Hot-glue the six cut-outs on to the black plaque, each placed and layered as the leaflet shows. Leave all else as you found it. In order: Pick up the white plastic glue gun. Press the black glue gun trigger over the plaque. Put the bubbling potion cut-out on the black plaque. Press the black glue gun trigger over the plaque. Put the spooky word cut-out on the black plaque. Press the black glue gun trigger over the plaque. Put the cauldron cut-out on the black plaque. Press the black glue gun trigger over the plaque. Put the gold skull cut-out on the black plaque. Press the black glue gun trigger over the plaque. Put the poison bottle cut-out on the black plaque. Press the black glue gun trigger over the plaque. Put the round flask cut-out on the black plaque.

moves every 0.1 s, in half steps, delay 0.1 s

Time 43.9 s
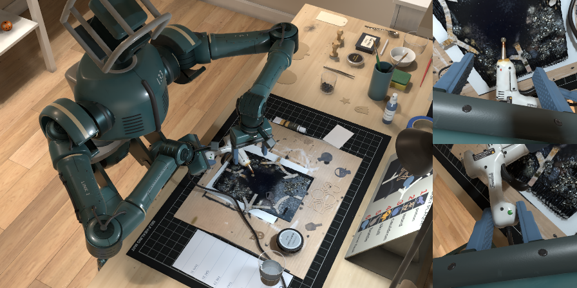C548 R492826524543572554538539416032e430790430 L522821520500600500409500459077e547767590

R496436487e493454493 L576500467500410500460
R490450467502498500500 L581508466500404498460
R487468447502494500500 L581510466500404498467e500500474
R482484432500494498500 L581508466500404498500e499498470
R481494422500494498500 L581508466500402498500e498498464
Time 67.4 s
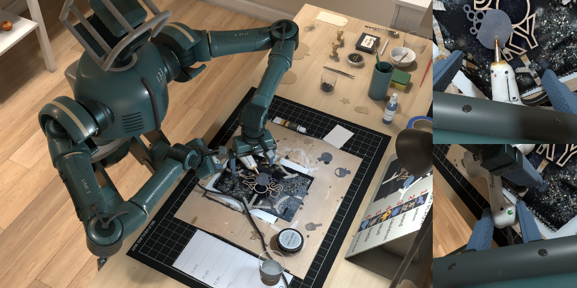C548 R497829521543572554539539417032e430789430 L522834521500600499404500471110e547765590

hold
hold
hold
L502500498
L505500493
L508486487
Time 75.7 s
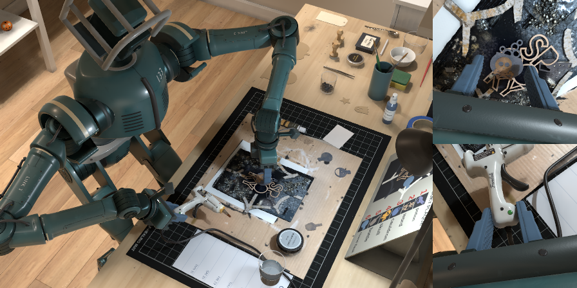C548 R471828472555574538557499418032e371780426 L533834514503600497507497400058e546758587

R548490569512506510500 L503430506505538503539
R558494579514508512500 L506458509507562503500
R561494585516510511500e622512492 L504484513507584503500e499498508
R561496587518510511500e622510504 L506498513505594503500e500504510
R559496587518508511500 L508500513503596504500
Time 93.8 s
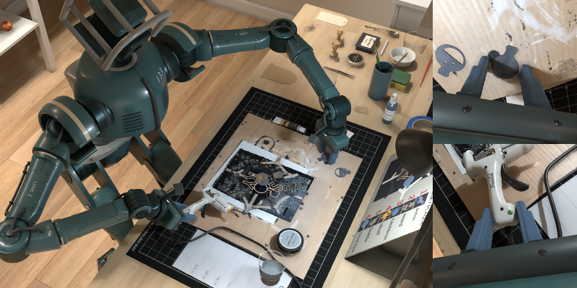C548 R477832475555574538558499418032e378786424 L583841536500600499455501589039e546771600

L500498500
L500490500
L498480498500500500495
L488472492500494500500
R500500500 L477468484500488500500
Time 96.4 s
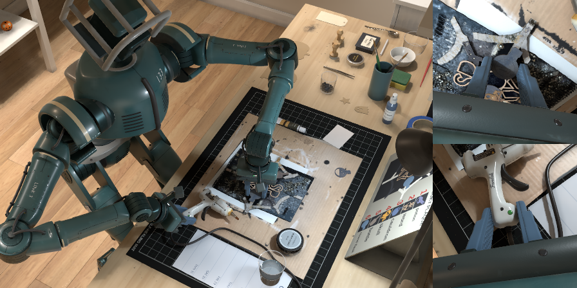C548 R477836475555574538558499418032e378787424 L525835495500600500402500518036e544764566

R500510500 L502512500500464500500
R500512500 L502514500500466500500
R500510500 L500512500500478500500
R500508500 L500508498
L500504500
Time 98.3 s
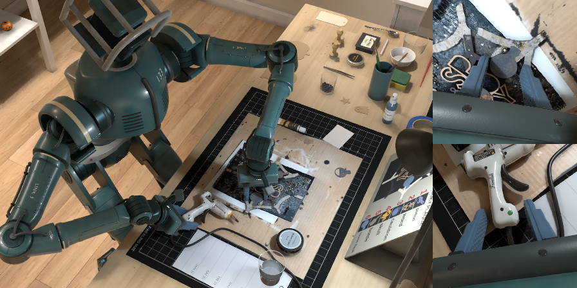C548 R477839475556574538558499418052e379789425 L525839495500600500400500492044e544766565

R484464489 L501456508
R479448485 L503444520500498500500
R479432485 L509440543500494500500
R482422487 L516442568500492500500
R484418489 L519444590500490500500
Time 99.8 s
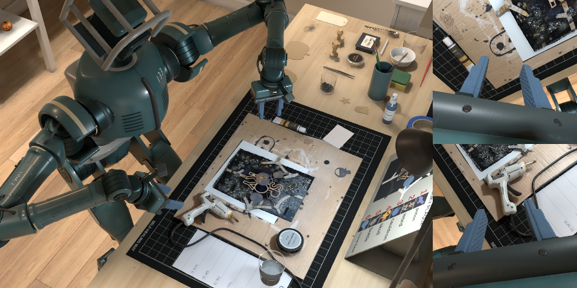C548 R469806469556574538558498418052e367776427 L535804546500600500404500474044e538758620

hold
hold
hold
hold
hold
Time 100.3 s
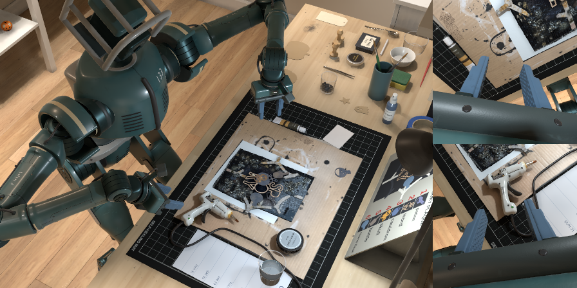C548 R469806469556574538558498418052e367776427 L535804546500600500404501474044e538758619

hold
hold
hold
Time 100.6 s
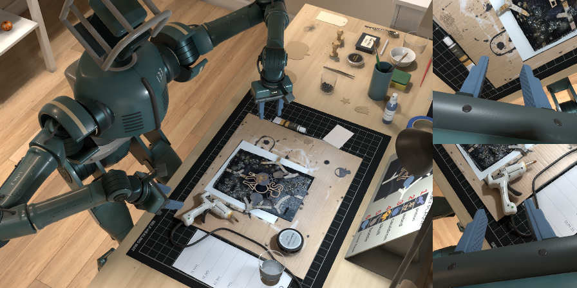C548 R469806469556574538558498418052e367776427 L535804546500600500404500474044e538758619

hold
hold
hold
hold
hold
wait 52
done
